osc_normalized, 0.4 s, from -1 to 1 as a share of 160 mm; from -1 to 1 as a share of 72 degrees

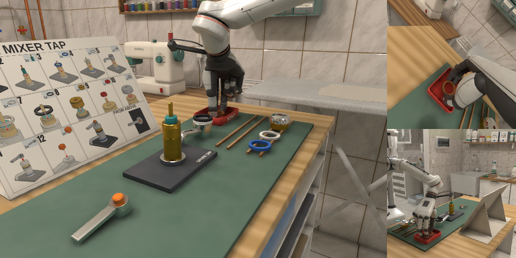R 744 59 40, -1 0 -100, 48 -88 0, 45, tips 21 32 176, 34 98 178, 9 99 178, -14 61 79, -31 59 72. Camera 181 697 296, 68 -65 -35, -69 -72 -2

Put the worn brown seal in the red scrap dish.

[-0.003, -0.002, -0.029, 0.000, 0.000, 0.000, 0.56, 0.000, -0.012, 0.005, -0.002, 0.006, 0.005, 0.000, 0.000, 0.000, 0.000, 0.000, 0.000, 0.000, 0.000, 0.000]
